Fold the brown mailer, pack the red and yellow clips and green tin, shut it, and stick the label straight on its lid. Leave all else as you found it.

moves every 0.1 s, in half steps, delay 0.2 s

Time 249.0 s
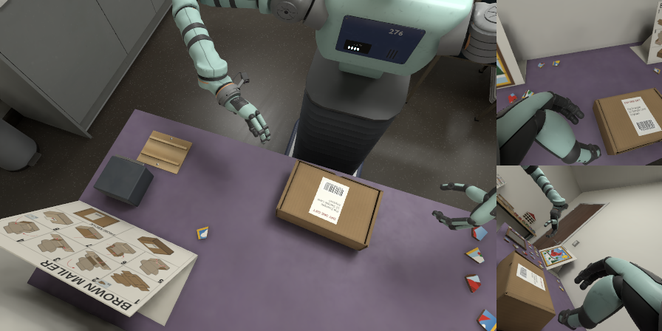C566 R505668346537577448545436438044t512511605i518568605m503568605e455637451 L601658297453574548523458588045t513490604i518432605m503432605e690610337

hold
hold
hold
hold
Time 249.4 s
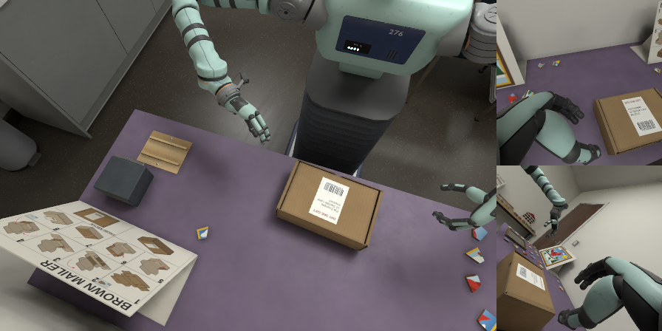C566 R505668346537577448544436438044t512511605i518568605m503568605e455637451 L601658297453574548523458588045t513490604i518432605m503432605e690610337

hold
hold
hold
hold
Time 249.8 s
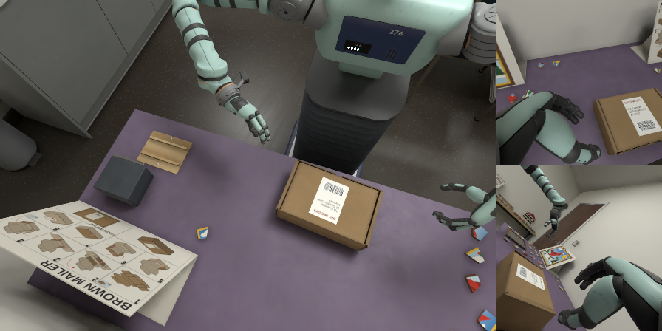C566 R505668346537577448544436438044t512511605i518568605m503568605e455637451 L601658297453574548523458588045t513490604i518432605m503432605e690610337

hold
hold
hold
hold
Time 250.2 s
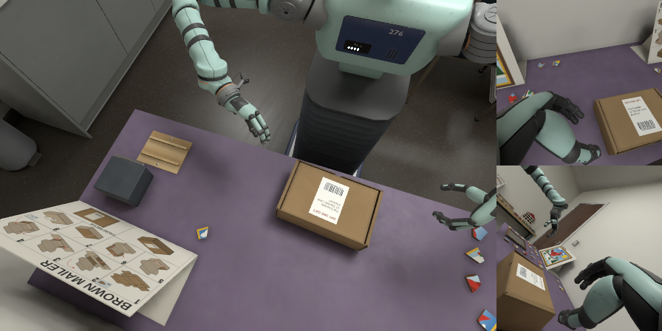C566 R505668346537577448544436438044t512511605i518568605m503568605e455637451 L601658297453574548523458588045t513490604i518432605m503432605e690610337

done
